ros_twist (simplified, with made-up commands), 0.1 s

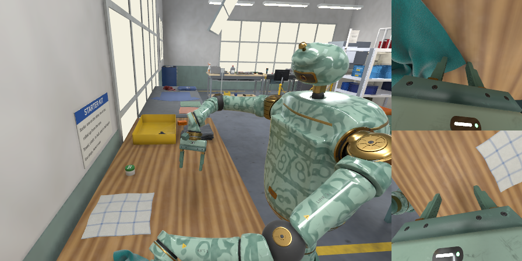R 448 -174 1036, 14 32 -94, 92 -39 0, 77. L 582 209 819, 6 -3 -100, -91 41 -7, 45. Base. Camera 573 624 1518, -16 -92 -36, -99 17 2

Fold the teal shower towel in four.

right_twist: {linear: {x: 0.000, y: 0.000, z: 0.000}, angular: {x: 0.00, y: 0.00, z: 0.00}}
right_gripper: {position: 0.077}
left_twist: {linear: {x: -0.006, y: -0.004, z: -0.026}, angular: {x: 0.00, y: 0.00, z: 0.00}}
left_gripper: {position: 0.045}
cmd_vel: {linear: {x: 0.000, y: 0.000}, angular: {z: 0.00}}
